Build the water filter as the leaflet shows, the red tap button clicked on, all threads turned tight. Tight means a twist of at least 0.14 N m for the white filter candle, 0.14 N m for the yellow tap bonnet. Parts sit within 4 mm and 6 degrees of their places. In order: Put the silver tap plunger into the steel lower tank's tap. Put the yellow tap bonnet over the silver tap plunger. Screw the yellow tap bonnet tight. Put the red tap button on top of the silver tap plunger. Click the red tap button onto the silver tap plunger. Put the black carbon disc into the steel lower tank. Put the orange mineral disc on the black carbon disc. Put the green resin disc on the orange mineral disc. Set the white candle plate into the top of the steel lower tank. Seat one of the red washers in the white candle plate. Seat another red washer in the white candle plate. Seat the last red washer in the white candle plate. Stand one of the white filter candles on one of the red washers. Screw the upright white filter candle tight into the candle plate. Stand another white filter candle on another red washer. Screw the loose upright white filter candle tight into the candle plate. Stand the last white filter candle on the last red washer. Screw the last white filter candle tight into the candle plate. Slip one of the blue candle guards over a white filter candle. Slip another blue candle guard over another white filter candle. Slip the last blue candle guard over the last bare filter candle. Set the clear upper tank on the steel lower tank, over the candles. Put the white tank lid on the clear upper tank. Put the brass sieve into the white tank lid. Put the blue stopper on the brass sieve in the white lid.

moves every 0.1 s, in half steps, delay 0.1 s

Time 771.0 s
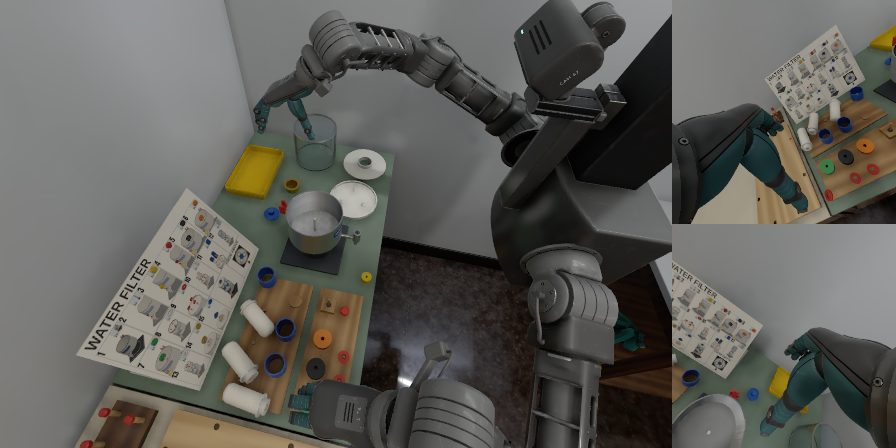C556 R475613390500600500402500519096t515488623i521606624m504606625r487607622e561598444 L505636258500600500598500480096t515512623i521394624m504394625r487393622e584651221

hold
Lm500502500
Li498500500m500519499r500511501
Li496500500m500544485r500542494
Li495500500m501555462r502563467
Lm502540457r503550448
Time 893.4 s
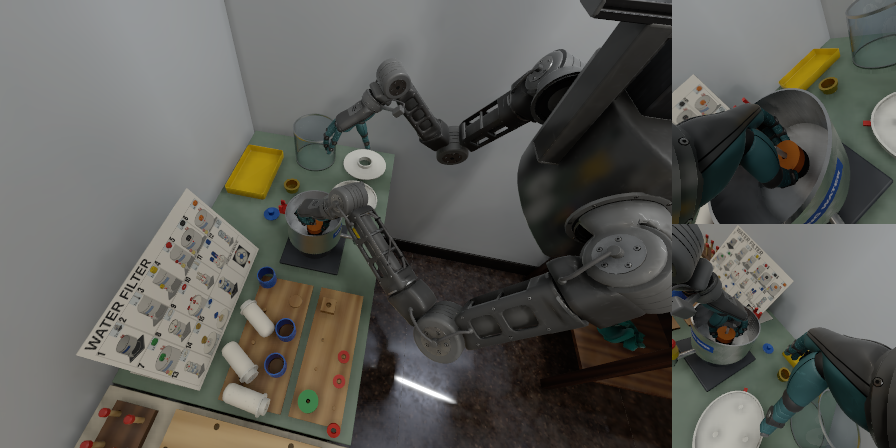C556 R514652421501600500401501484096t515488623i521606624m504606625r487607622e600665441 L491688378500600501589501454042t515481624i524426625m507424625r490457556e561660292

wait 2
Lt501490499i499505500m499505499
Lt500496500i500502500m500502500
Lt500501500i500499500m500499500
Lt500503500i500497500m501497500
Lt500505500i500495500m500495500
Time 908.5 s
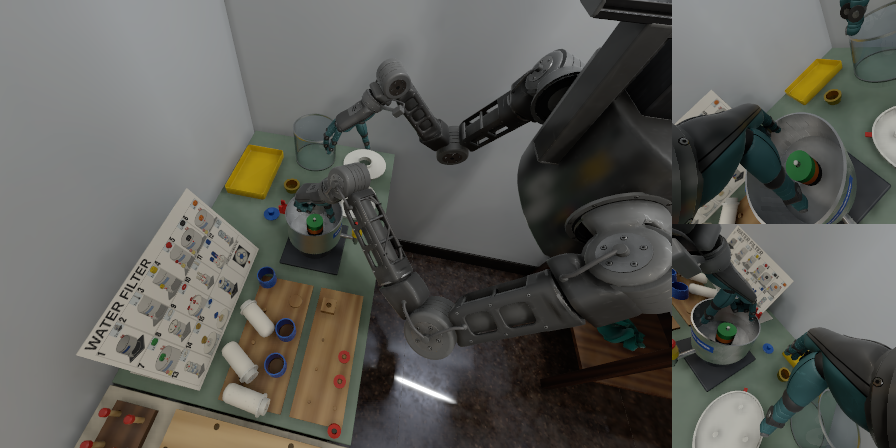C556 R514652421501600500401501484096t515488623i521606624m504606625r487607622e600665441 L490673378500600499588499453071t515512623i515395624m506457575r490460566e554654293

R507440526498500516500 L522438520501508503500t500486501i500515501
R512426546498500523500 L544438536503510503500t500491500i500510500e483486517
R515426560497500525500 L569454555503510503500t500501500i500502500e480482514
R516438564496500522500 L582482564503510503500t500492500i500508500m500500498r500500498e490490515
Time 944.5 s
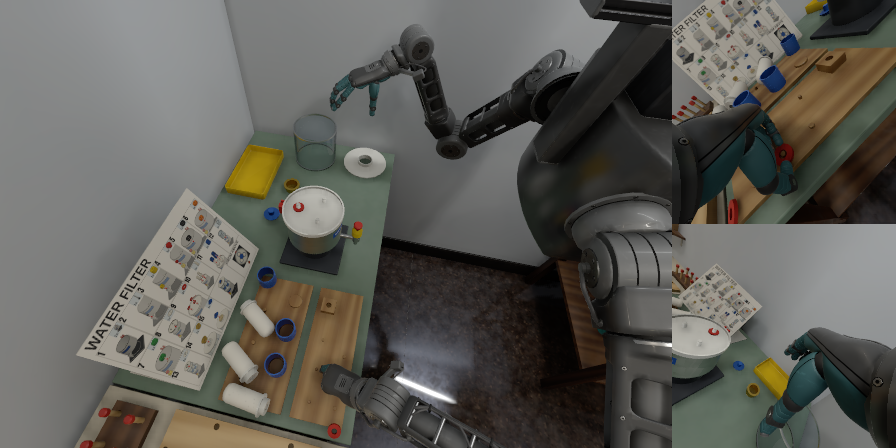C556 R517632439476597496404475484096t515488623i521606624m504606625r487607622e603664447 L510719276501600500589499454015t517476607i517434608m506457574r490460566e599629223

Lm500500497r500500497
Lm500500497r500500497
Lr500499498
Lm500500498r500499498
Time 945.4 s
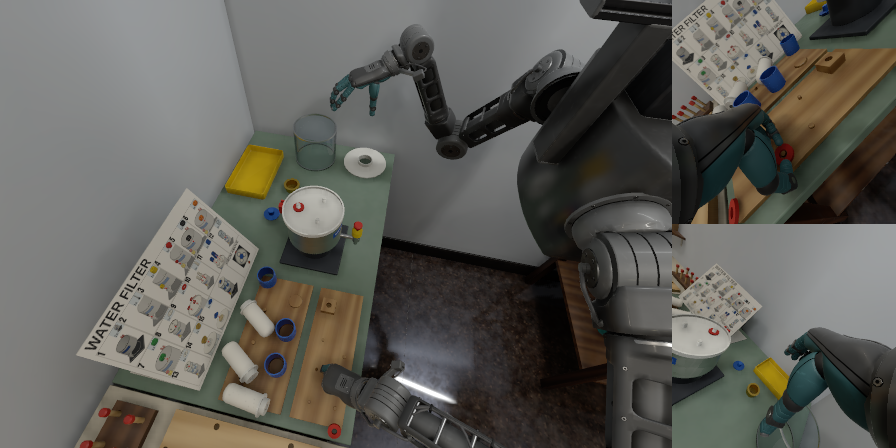C556 R517632439476597496404475484096t515488623i521606624m504606625r487607622e603664447 L510717276501600500589499454014t517474607i517434608m507456568r490459561e599627222

L497458507
L497444518
L495430539
L492422559
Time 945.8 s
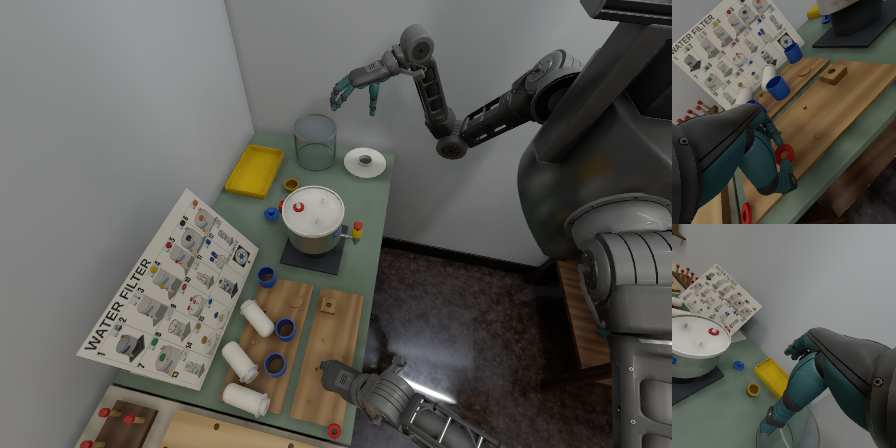C556 R517632439476597496404475484096t515488623i521606624m504606625r487607622e603664447 L510710277501600500589499454014t517474607i517434608m507456568r490459561e598622220

L490422575
L491428584
L490434591
L490438593
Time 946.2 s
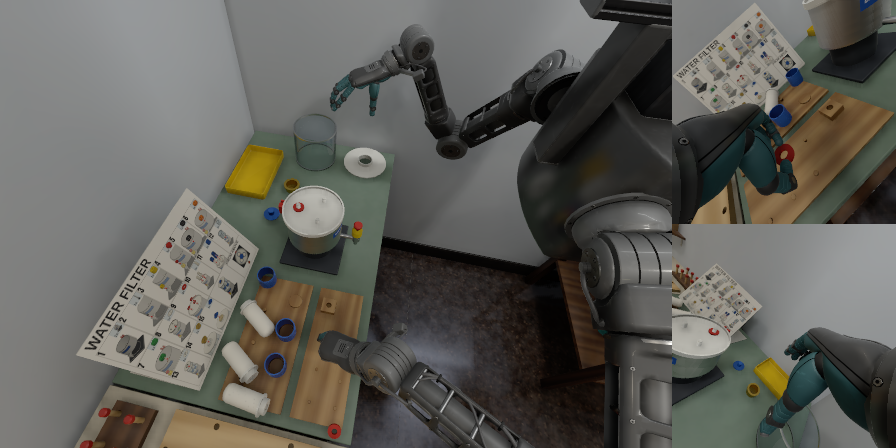C556 R517632439476597496404475484096t515488623i521606624m504606625r487607622e603664447 L508692294501600500589499454014t517474607i517434608m507456568r490459561e594628223

L489442594
L488446596
L489448599
L489450599
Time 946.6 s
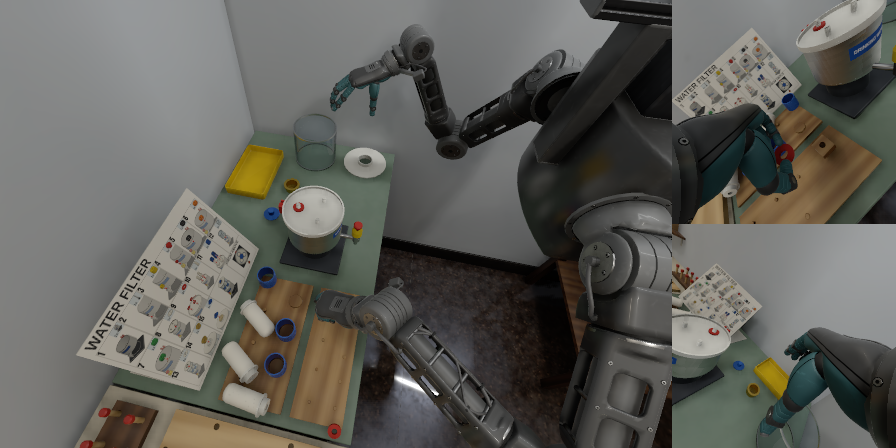C556 R517632439476597496404475484096t515488623i521606624m504606625r487607622e603664447 L505680313501600500589499454014t517474607i517434608m507456568r490459561e583641235

L489452599
L488456601
L488458603503500499500
L490460603
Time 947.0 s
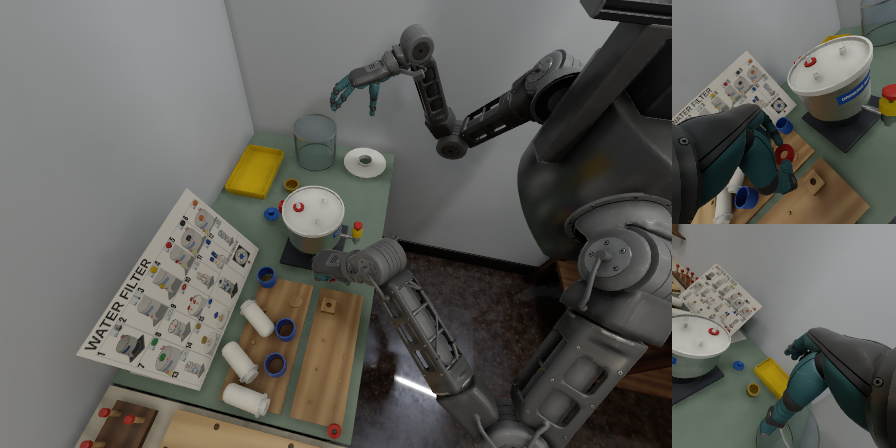C556 R517632439476597496404475484096t515488623i521606624m504606625r487607622e603664447 L503672331501600500589499454014t517474607i517434608m507456568r490459561e573649247

L490462603
L489464605
L488470607
L488474607
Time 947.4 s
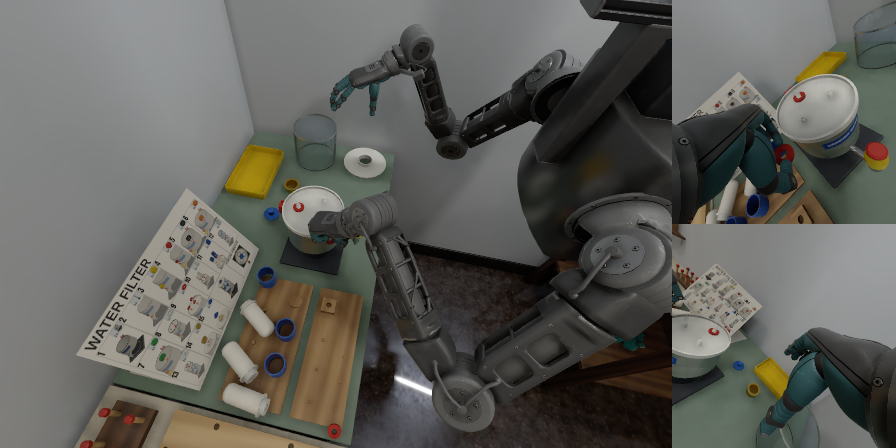C556 R517632439476597496404475484096t515488623i521606624m504606625r487607622e603664447 L500663355502600501589499454014t517474607i517434608m507456568r490459561e557652272

L490482608
L489490605
L491506595
L493520579
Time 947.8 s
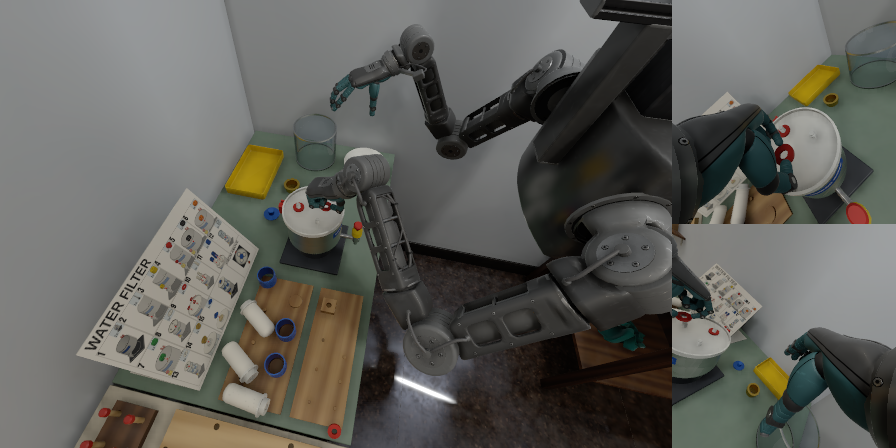C556 R517632439476597496404475484096t515488623i521606624m504606625r487607622e603664447 L498660377502600501589499454014t517474607i517434608m507456568r490459561e550650292

L496532548
L498532523
L498522506
hold
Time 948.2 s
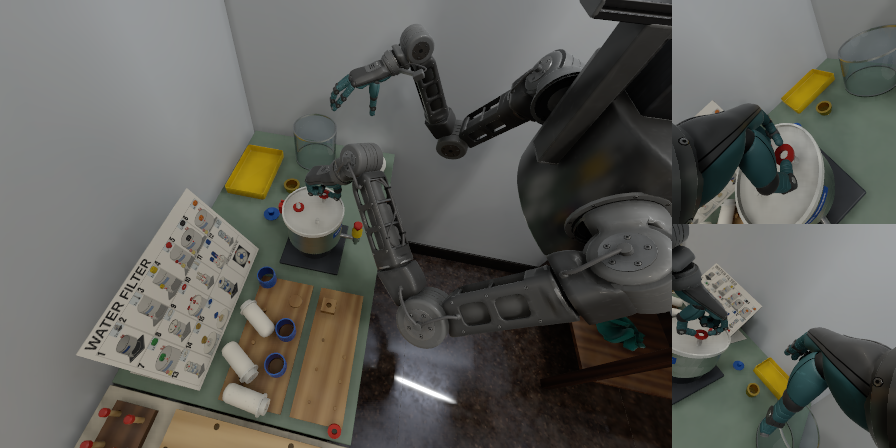C556 R517632439476597496404475484096t515488623i521606624m504606625r487607622e603664447 L497666386502600501589499454014t517474607i517434608m507456568r490459561e551651297

hold
hold
L500504500506500496500
L502508501511500494500
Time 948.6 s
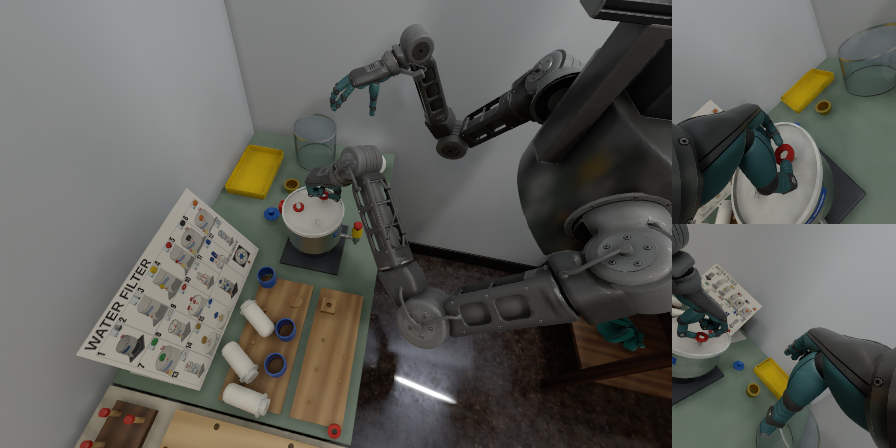C556 R517632439476597496404475484096t515488623i521606624m504606625r487607622e603664447 L497666387502600502589499454014t517474607i517434608m507456568r490459561e551652296

L500510500509498495500
L500512500503500497500
L500514500
L500518500
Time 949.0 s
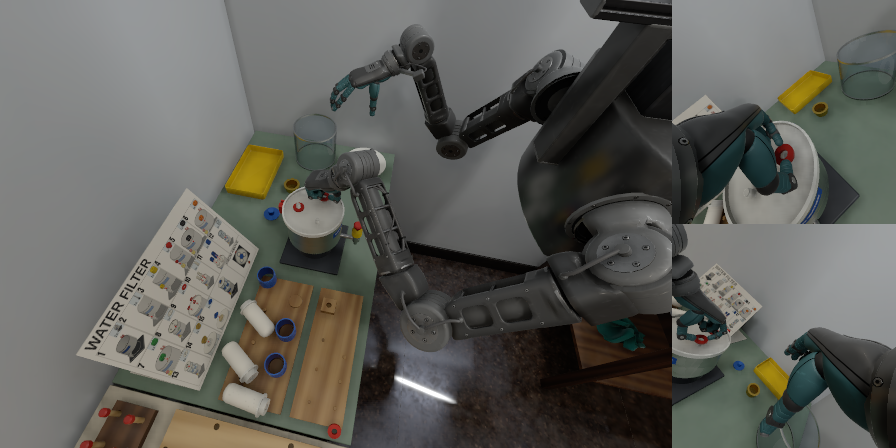C556 R517632439476597496404475484096t515488623i521606624m504606625r487607622e603664447 L497669387505600506589498454014t517474607i517434608m507456568r490459561e553653295

L500518500
L500518500
L500516500
L500514500
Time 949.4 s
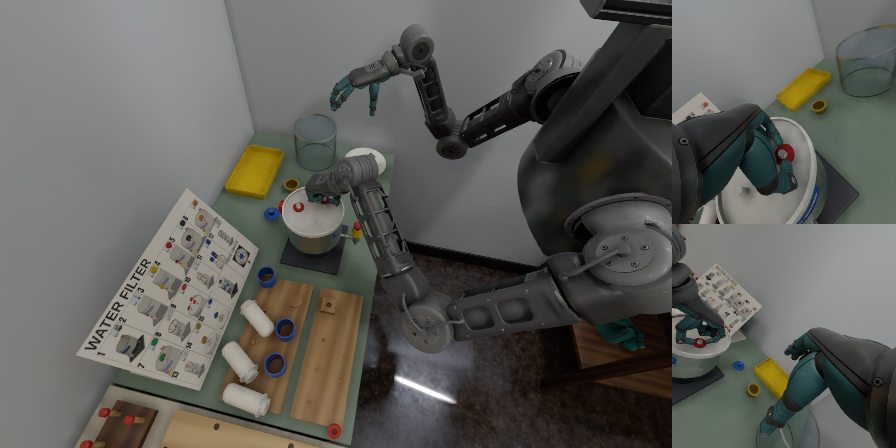C556 R517632439476597496404475484096t515488623i521606624m504606625r487607622e603664447 L497672387505600506589498454014t517474607i517434608m507456568r490459561e554654295

L500508500
hold
hold
Lt499500500i500502499
Lt500499500i500501500
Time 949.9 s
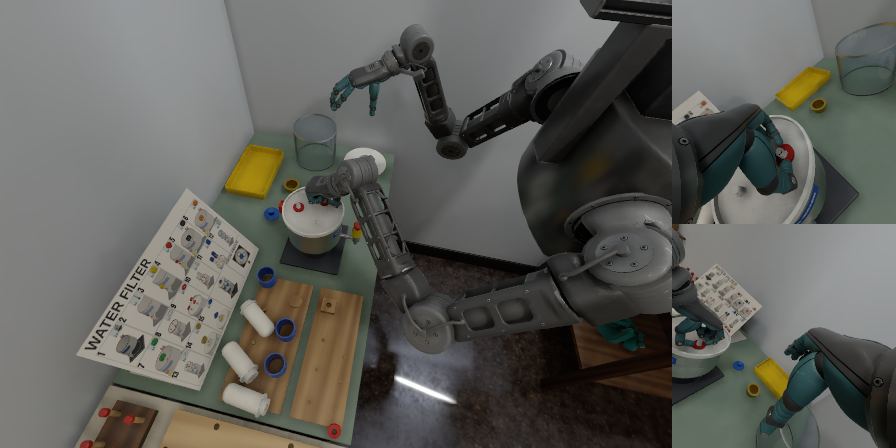C556 R517632439476597496404475484096t515488623i521606624m504606625r487607622e603664447 L497673387505600506589498454014t517474607i517434608m507456568r490459561e554654295

Lt500502500i500498500
Lt500505500i500495500
Lt499507501i499492500m500500502r500500501
Lt499504500i499494500m500500504r500501503
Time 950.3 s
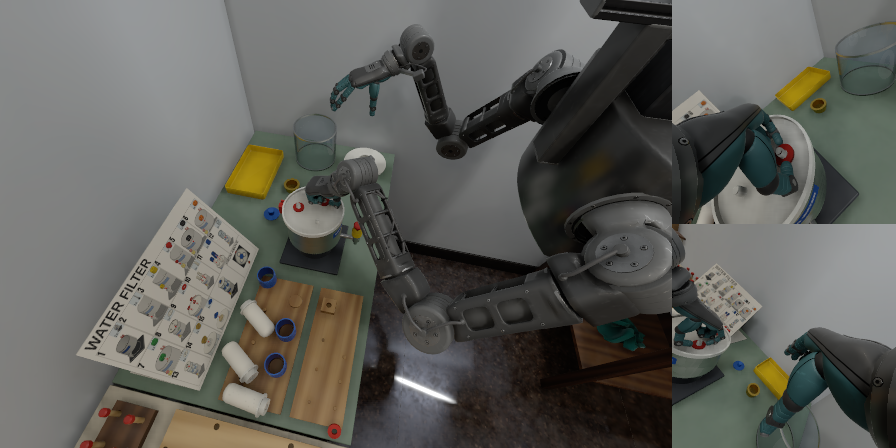C556 R517632439476597496404475484096t515488623i521606624m504606625r487607622e603664447 L497673387505600506589498454021t517479607i517429608m507457569r490459561e554654295

Li499497500m500500504r500501504
Lt500499499m500500503r500501504
Lm500500502
hold
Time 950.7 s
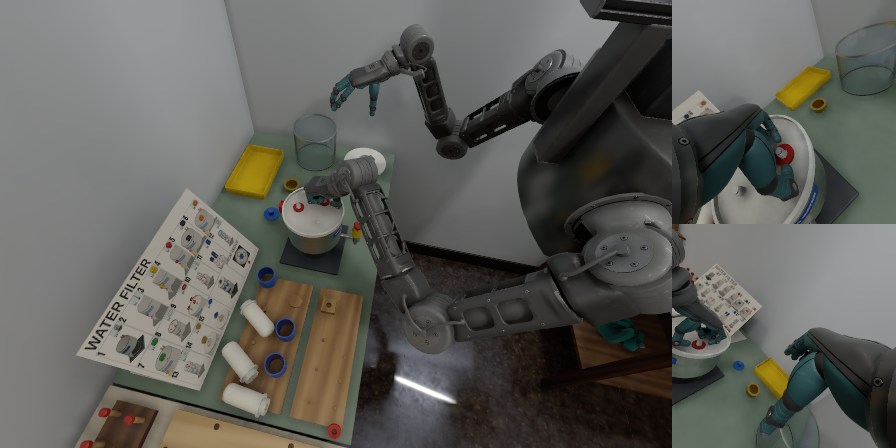C556 R517632439476597496404475484096t515488623i521606624m504606625r487607622e603664447 L497673387505600506589498454023t516480607i516426608m506457573r490460566e554654295

hold
L500476500
L500450496t500502500i500498500
L500434483
L502438462502500501500
